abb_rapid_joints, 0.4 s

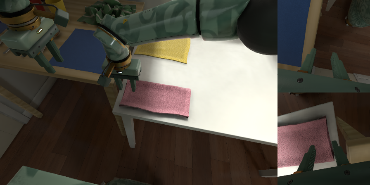R joints 121 -18 -120 71 -88 82 -124, 484 113 42, -1 -9 -100, 0 100 -9, 39. L joints 139 69 -115 124 137 -108 -3, 444 315 161, -1 0 -100, -100 0 1, 36. Torso joints 172. Base. Head 12 57. Camera 214 14 449, 53 11 -84, 20 -98 0
T_ROB_R: MoveAbsJ [120.9,-17.6,-119.6,71.0,-88.1,81.9,-124.1], vmax, fine, tool0;
T_ROB_R: g_MoveTo 39.3;
T_ROB_L: MoveAbsJ [139.1,69.0,-114.7,123.8,137.2,-108.1,-3.2], vmax, fine, tool0;
T_ROB_L: g_MoveTo 36.0;
Set_torso [171.9];
Set_base [0.0,0.0,0.0];
Set_head [11.6,57.4];

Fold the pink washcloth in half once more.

T_ROB_R: MoveAbsJ [116.2,-17.1,-118.8,70.1,-93.4,82.3,-123.1], vmax, fine, tool0;
T_ROB_L: MoveAbsJ [139.2,69.0,-114.7,123.8,137.3,-108.2,-3.1], vmax, fine, tool0;
